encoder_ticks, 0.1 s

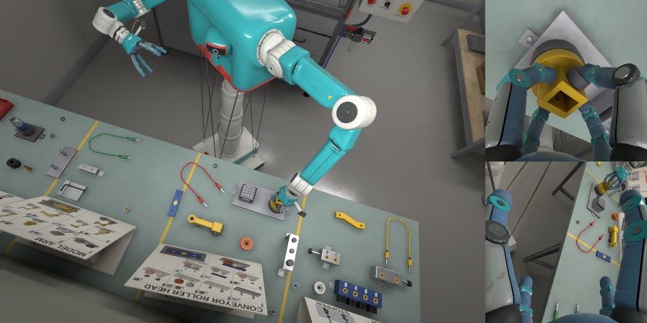R joints 41 42 -30 108 114 -84 34, 344 -96 322, -41 76 -51, 89 46 -3, 126, tips 0 -73 123, 72 0 123, 0 72 123, -72 0 123. L joints -13 105 -47 99 116 -23 -162, 200 629 85, 13 -6 -99, 79 61 7, 42, tips 0 28 122, 22 0 123, 0 -27 123, -23 0 123. Torso joints 615. Base. Camera 570 720 1080, -32 -30 -90, -81 59 9
2512,2522,1705,3275,3347,1089,2438,126,0,-73,123,72,0,123,0,72,123,-72,0,123,1899,3248,1511,3178,3368,1786,209,42,0,28,122,22,0,123,0,-27,123,-23,0,123,615,0,0,2048

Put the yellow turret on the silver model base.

2512,2521,1705,3275,3347,1089,2438,126,0,-73,123,72,0,123,0,72,123,-72,0,123,1901,3242,1510,3174,3363,1784,211,27,0,8,114,-9,3,102,-2,1,109,9,3,103,615,0,0,2048
